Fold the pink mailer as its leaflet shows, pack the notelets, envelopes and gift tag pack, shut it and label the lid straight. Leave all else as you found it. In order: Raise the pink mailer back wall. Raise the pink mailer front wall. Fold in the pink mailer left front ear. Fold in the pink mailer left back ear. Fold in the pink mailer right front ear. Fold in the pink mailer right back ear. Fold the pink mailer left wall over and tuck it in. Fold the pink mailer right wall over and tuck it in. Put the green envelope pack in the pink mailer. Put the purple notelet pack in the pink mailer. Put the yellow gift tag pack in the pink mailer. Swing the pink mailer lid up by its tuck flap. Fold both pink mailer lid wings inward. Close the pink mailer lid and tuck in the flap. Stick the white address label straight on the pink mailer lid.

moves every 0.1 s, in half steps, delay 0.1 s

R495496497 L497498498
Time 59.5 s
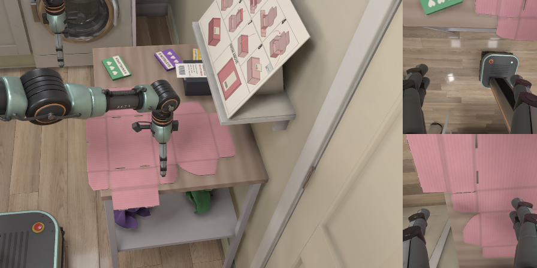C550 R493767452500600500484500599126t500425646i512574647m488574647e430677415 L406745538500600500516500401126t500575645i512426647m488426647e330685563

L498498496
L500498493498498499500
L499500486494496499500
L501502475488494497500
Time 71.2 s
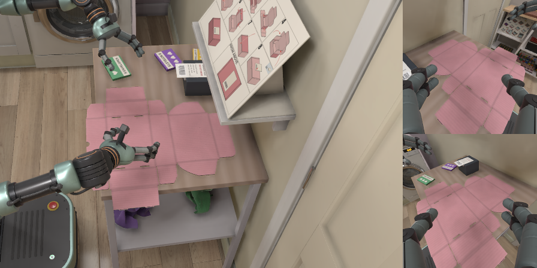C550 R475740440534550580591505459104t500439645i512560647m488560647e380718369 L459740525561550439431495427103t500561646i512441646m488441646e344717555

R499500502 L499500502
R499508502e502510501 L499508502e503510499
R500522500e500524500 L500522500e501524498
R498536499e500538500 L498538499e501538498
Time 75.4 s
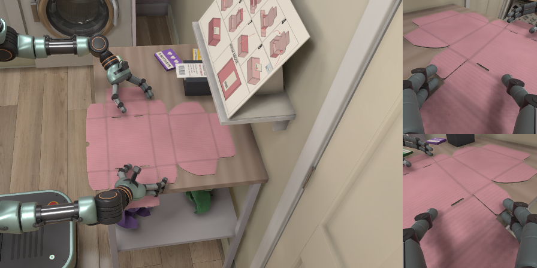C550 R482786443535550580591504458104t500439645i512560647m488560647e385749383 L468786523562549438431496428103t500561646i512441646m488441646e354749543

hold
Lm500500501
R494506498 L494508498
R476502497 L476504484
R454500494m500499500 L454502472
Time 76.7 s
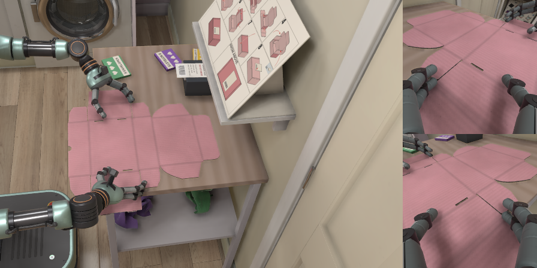C550 R467786439535550579591504458105t500439645i512560647m488560646e371746374 L452786515562549439431496428104t500561646i512441646m488438646e338748539

R499496496t500496500i500504500m500502501 L495498494499502502500m500506501
R513480477502500499500t500488500i500513500m500511501 L492484477499508496500
R530462455506498495500t500490501i500512500m500511502 L487468454500516487500m500506501
R548470437514496489500i500509500m500511500 L482472428501522482500m500500501
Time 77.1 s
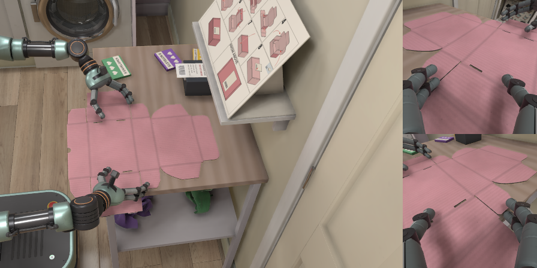C550 R469784437535549580591504458120t500431646i512568647m488567647e372745372 L451784512560548436428498430102t500561646i512441646m488443647e337748538

R561488429520494483500t500496500 L476488407500526479500m500497500
R574498435525494480500m500502499 L470502397501520484500m500496499
R582500450525496478500 L467512402501512490500
R590506471523500480500 L473530429
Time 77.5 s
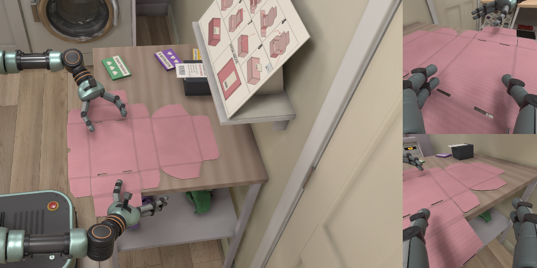C550 R483781423536533588593499463126t500425646i512574647m488574647e383741364 L446783493556541428419509442103t500561646i512441646m488441647e336750524

R593512490517500484500 L482544463
R586514505512502489500 L489532486502500494500
R574516510506502493500 L494512500508500488500
R560516508506502495500 L492508500513500485500
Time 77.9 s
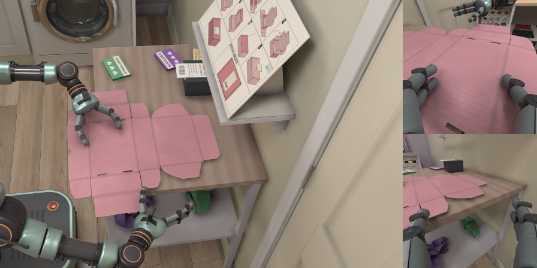C550 R502783421538518591592494462126t500425646i512574647m488574647e404741374 L443788485557539428419512443103t500561646i512441646m488440646e334749512

R532510503502502499500 L492508500514500481500t500501500
R506506514 L489506501515500479500
R492502546 L489506501513498477500m500501501
R490500576 L491506502512498481500
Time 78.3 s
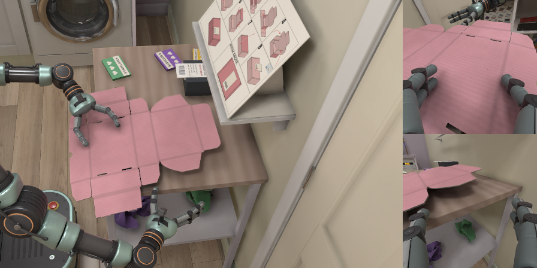C550 R508785423539515591592493461126t500425646i512574647m488574647e416738380 L442787484562537431422527444103t500560646i512441646m488439646e330747509

R489502593
R489500591 Lt500503499
R490502589 L497508503502500499500t500503499
R492500575500498500500 L499508504501500502500t500504499m500502500
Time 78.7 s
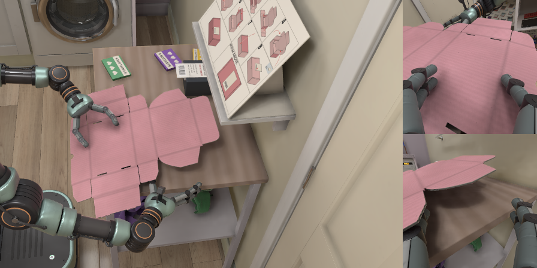C550 R506785442539516591592493461126t500425646i512574647m488574647e411743388 L441787484565534432424534444103t500560646i512441646m488439647e328746508

R496496547501490498500 L501510504498502512500
R500490521499484496500 L503512505494502519500t500504500m500503500
R502488509499482496500 L503516505491502522500
R502488509501482498500 L503520505491502522500
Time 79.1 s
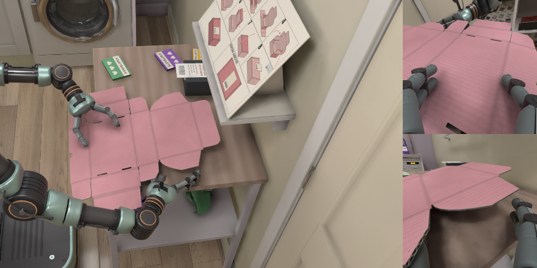C550 R505785451533515593594491468126t500425646i512574647m488574647e413743394 L442787485562537431422526444104t500561645i512441646m488440646e330747509

R502486509501482498500 L501524504491502524500m500502501
R500482513501478496500t500499499 L501528502491500524500
R499476516500472494500 L499530502
R496468520498466491500
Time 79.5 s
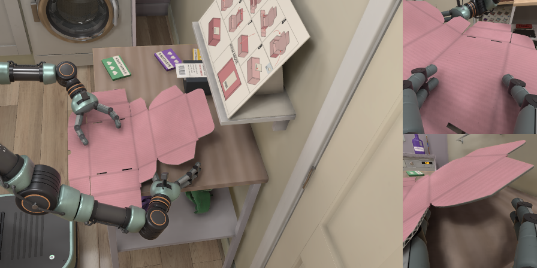C550 R504783453520513597597487482126t500426646i512574647m488574647e421739396 L443787485557538428419513443104t500562645i512441646m488441646e333749512

R486464519495464488500t500498499
R474464517494464484500t500497499 Lt500501500
R464468514495468482500 Lm500499501
R457470510495470482500 Lt500499500
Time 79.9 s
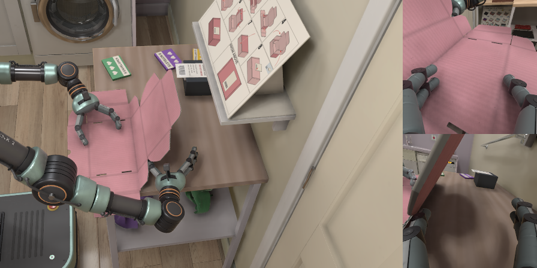C550 R500775457497515599596474507126t500427646i512574647m488574647e431731399 L443788485557539427419512443105t500563645i512441646m488442647e334749512

R448480505494478486500t500496498
R442490499491486487500 Lt500498500m500498500
R435504493491496489500 Lt500498501
R444510491492502491500t500493497 Lm500497500
